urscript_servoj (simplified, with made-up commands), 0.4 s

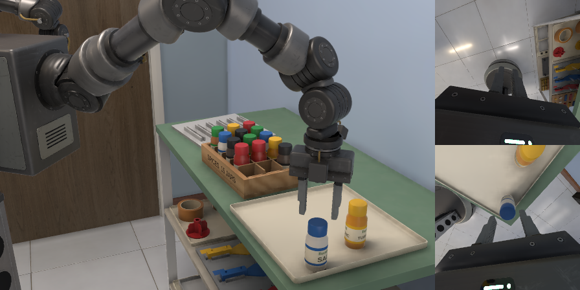R joints 31 131 -83 97 -43 30 72, 56 -758 912, 0 0 -100, -1 -100 0, 50. L joints 116 21 -115 102 -70 21 0, 526 168 931, 0 0 -100, 19 -98 0, 16. Torso joints 640. Base. Camera -790 -868 1375, 87 32 -36, 34 -94 -2
right: servoj([0.5440, 2.2893, -1.4500, 1.6849, -0.7513, 0.5169, 1.2529])
right: rq_move(139)
left: servoj([2.0308, 0.3602, -2.0092, 1.7773, -1.2199, 0.3634, 0.0070])
left: rq_move(217)
set_torso([0.640])
set_base([0.000, 0.000, 0.0000])

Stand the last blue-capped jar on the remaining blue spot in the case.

right: servoj([0.5509, 2.2785, -1.4601, 1.6860, -0.7460, 0.5035, 1.2568])
set_base([0.000, 0.000, -0.0003])
